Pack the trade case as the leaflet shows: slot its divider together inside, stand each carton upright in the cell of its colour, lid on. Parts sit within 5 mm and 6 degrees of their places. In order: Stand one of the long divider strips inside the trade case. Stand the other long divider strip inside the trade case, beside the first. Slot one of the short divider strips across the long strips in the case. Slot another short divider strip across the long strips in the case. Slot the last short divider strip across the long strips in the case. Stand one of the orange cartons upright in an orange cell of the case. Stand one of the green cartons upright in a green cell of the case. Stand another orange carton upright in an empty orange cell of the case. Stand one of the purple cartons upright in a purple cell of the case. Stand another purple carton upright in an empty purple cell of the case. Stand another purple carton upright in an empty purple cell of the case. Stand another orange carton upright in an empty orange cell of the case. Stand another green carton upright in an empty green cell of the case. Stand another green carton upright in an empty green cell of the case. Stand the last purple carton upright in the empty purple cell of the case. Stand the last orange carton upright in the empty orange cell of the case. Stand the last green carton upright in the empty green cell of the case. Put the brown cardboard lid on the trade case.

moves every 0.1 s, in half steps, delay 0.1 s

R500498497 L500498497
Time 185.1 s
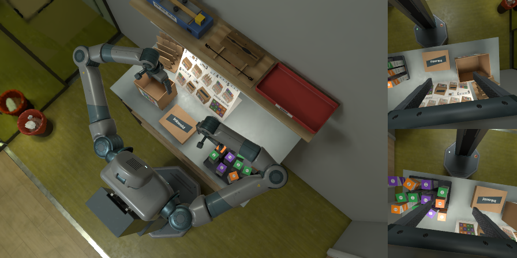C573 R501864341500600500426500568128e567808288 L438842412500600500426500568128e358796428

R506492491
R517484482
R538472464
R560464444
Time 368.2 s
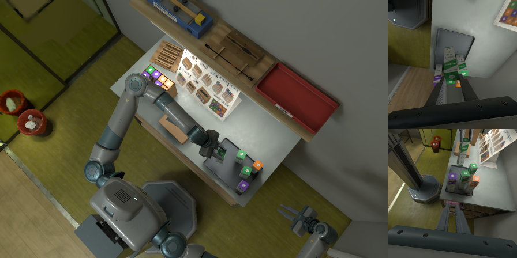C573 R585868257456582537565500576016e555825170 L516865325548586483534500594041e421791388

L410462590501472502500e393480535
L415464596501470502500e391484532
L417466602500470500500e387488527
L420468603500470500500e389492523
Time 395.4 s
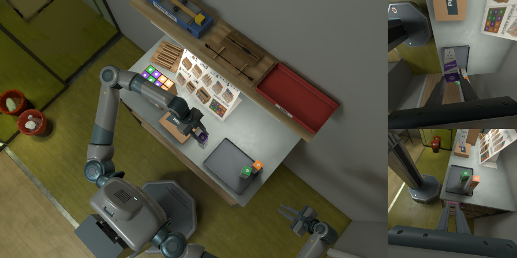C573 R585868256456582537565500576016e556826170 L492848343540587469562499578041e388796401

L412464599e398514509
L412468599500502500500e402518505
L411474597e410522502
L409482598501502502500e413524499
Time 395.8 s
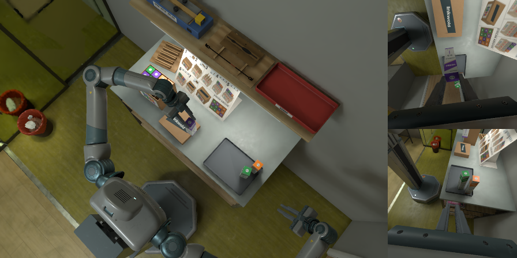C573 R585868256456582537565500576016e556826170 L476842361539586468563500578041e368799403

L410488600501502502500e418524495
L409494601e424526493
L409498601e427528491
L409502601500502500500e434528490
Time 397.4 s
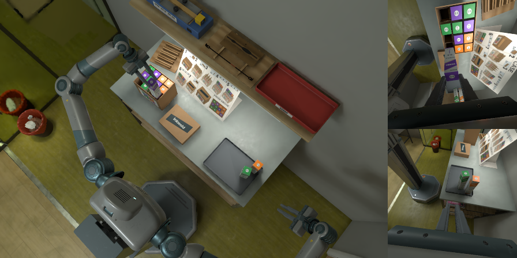C573 R585868257456582537565500576016e556826170 L428844417538587467565500576041e332812398

hold
L500508503
L501522504
L500538500499502498500
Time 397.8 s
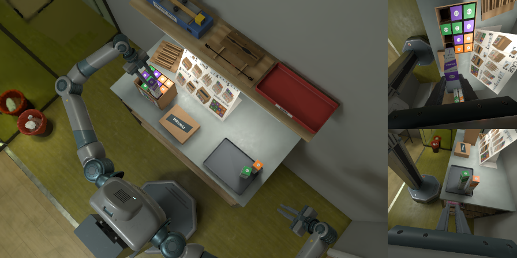C573 R585868257456582537565500576016e556826170 L428845417538587467565500576041e332812398

L498550494
L497552492497500500500
L497548492
L498540494
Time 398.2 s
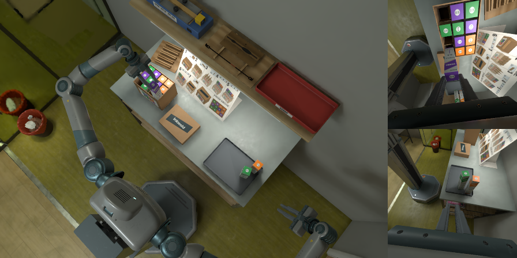C573 R585868257456582537565500576016e556826170 L428854417538586466565501576041e330816398

L499532496
L499518498
hold
hold
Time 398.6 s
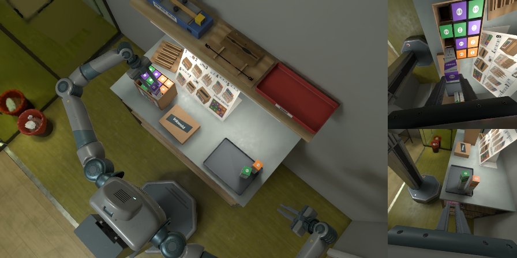C573 R585868257456582537565500576016e556826170 L428860416538586466565501576041e329818398

hold
L497512500
L497528500e500502500
L498548501502500499500
L498560501
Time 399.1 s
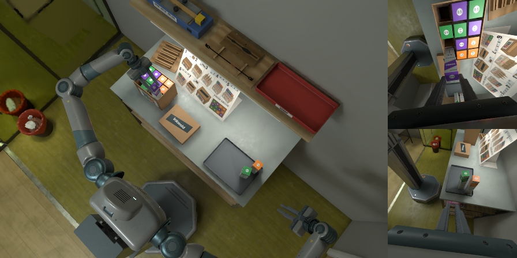C573 R585868257456582537565500576016e556826170 L428862416538586466565501576041e329819398

L498574501503500500500
L497580500
L497576500
L497568500
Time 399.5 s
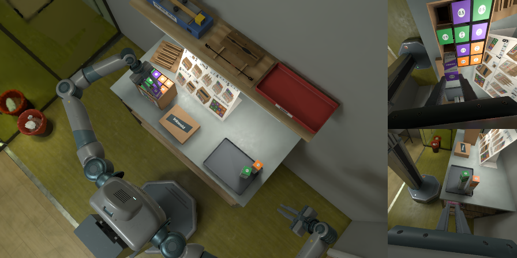C573 R585868257456582537565500576016e556826170 L428875417538586467565500576041e328822398

L497550500
L498534497
L499518498
L499508498500500500507
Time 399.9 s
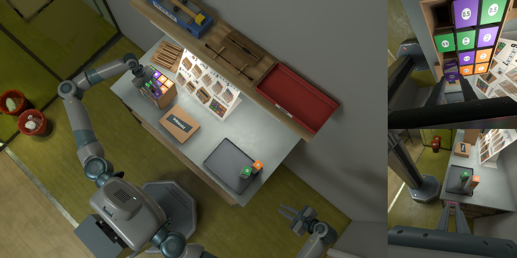C573 R585868257456582537565500576016e556826170 L428885417538586467565500576041e328825398

hold
hold
hold
hold
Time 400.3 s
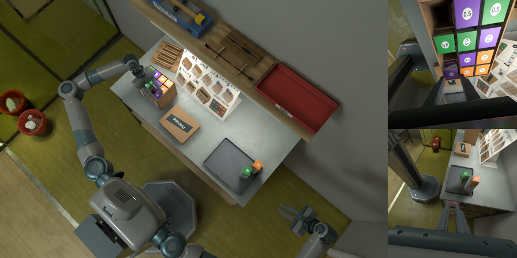C573 R585868257456582537565500576016e556826170 L428886417538586467565500576048e328826398

L500484497
L508472491e510484503
L529466475
L550470456
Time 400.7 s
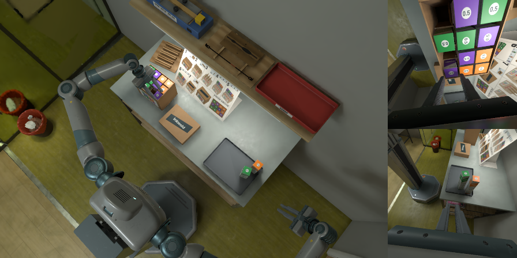C573 R585868257456582537565500576016e556826170 L429884416538586467565500576048e328825398

L575472440
L590476427
L599478423
L600480420e577486524
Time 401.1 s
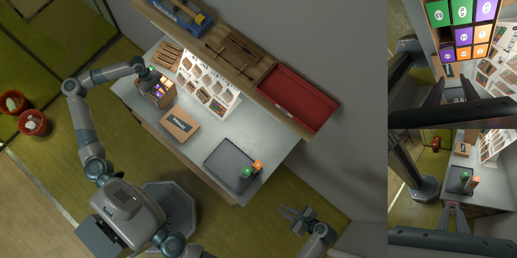C573 R585868257456582537565500576016e556826170 L441879407538587467565500576048e335823400

L600482420e583480522
L600482420e589478520
L598486421
L600484420499502498500
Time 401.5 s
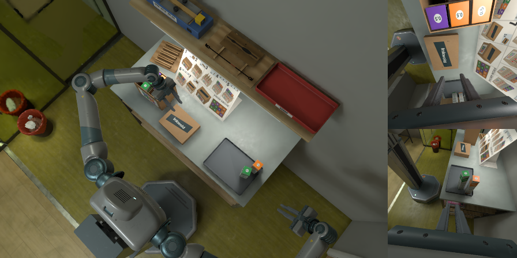C573 R585868257456582537565500576016e556826170 L459877393538587467565500576048e349819404

L600486420
L600488420500502497503e606484506
L600492420e610482501
L598494421e613484496
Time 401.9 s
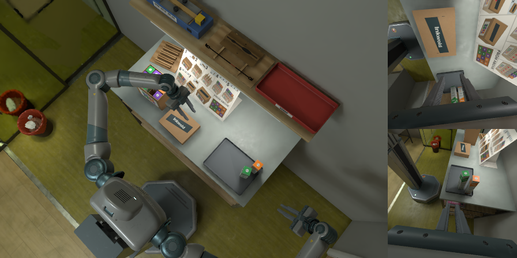C573 R585868257456582537565500576016e556826170 L478874378537587467566500575051e368817407

L598496421500502500500e617492490
L600500423e623490483
L600504423e620494478
L599506423502500499503e618494472
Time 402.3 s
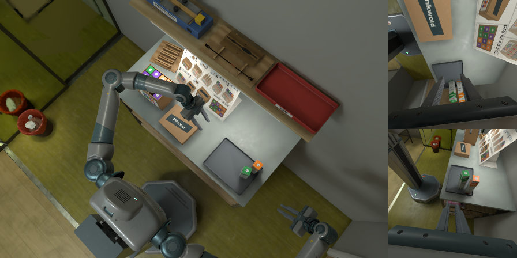C573 R585868256456582537565500576016e555826170 L497874364537587467567500574051e389814405

L600506423e620500465
L600508423e618500459
L601508421499500498500e616504453
L600508423e614506447
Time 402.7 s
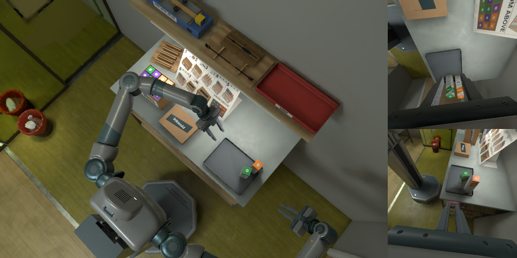C573 R585868256456582537565500576016e555826170 L516876350536587467567500574054e410813399

L600508423e611510441
L600508423e611510434
L598508421500500497500e609514428
L598510421e602514423
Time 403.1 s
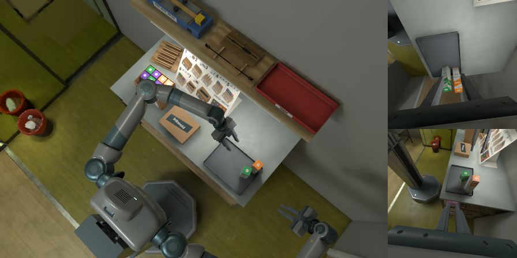C573 R585868256456582537565500576016e555826170 L535877336536587466567501574054e430814389

L600512423e599516416
L600512423
L595512426
L585514434
